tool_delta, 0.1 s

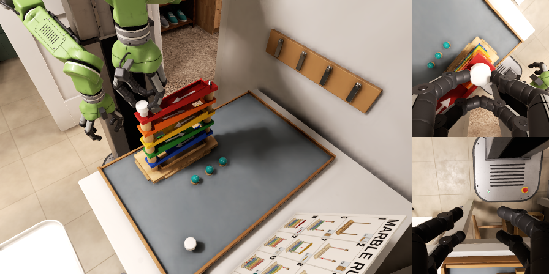R -292 635 556, -5 100 7, 79 0 62, 44, tips 18 -30 146, 18 30 147, -18 30 146, -18 -30 147. L -118 398 447, 0 100 0, -98 0 18, 21, tips 18 18 146, 18 -19 145, -18 -5 141, -18 5 141. Base. Camera 1446, 4 76 65, 100 -6 0

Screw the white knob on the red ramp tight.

R500500500500500500501t500500500i500500500m500500500r500500500 L501495499499500527485t501466481i500544472m500529480r500471480 B500500500
